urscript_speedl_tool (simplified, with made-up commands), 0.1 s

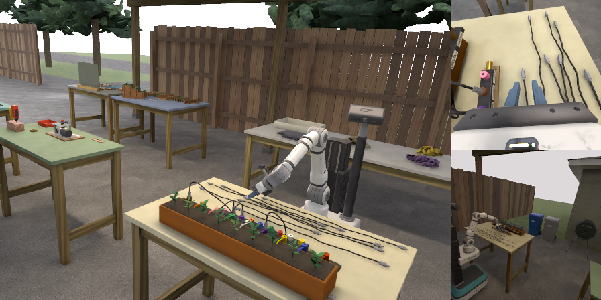R 179 711 1574, -52 73 44, 65 1 76, 25. Base. Camera 816, 2 29 96, 100 -6 0

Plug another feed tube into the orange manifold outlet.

speedl(in_tool([-0.056, -0.004, 0.094, 0.16, 0.23, -0.20]), a=5)
rq_move(197)
set_base([0.000, 0.000, 0.00])
